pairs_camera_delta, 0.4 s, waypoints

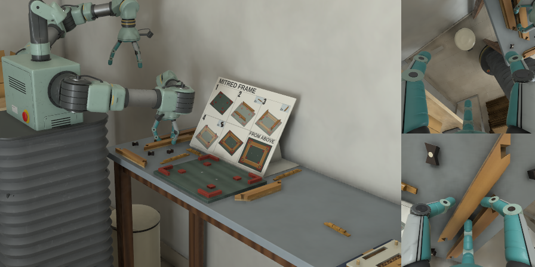R -130 21 2398, -1 95 33, -60 -26 76, 55, tips 0 -36 146, 30 18 147, -30 18 147. L -302 -307 2524, -1 95 32, 61 26 -75, 142, tips 0 82 147, 71 -41 147, -71 -41 147. Base. Camera 816, 1 -95 -32

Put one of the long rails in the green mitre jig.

R: position x=+0 y=+0 z=+0 rotation rx=-0.6 ry=+0.2 rz=-0.4 grip=-16 thumb thumb_x=+0 thumb_y=+7 thumb_z=+0 index index_x=-8 index_y=-5 index_z=+0 middle middle_x=+8 middle_y=-5 middle_z=+0 | L: position x=+0 y=+0 z=+0 rotation rx=+0.1 ry=+0.0 rz=+0.0 | base forward=+0 left=+0 turn_left=+0.0
